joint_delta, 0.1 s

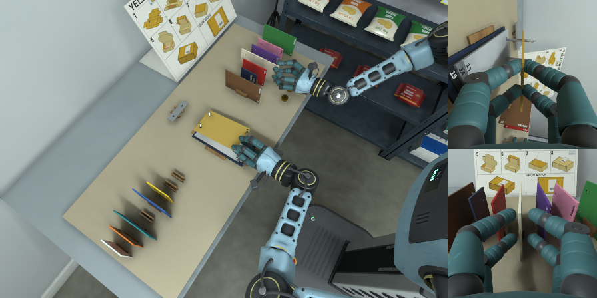R joints 47 64 -93 102 -53 -54 -139, 575 -312 921, 100 -2 -9, -2 -100 -1, 13, tips 19 -14 130, 19 15 131, -19 14 131, -19 -15 131. L joints 52 25 -97 102 -33 -77 -78, 538 12 934, 98 -11 -18, 18 -1 98, 0, tips 19 7 130, 19 -6 130, -19 -7 130, -19 6 131. Torso joints 737. Base. Camera 386 323 1674, 23 -34 -91, -84 -54 -1

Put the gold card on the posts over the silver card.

R500500500500501500500499i500500500m500501500r500500500 L491495502479524519502501t500477486i500535472m500536471r500464472 B500500500
